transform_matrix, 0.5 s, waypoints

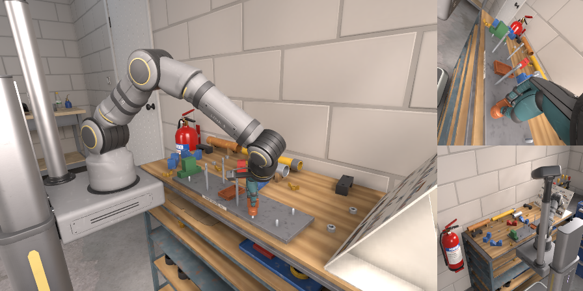R 314 -337 77, 1 1 -100, 66 75 1, 0, tips 13 31 103, 18 45 105, 2 43 105. Base. Camera -130 -712 411, 63 72 -28, 75 -66 -4
matrix: -0.750 0.661 0.011 0.314 0.661 0.750 0.007 -0.337 -0.004 0.013 -1.000 0.077; gripper: 0.000; thumb: 0.013 0.031 0.103; index: 0.018 0.045 0.105; middle: 0.002 0.043 0.105
base: 0.000 0.000 0.000

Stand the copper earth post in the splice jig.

matrix: -0.745 0.667 0.012 0.315 0.667 0.745 0.007 -0.337 -0.004 0.013 -1.000 0.068; thumb: 0.012 0.047 0.097; index: 0.017 0.037 0.101; middle: 0.004 0.035 0.100
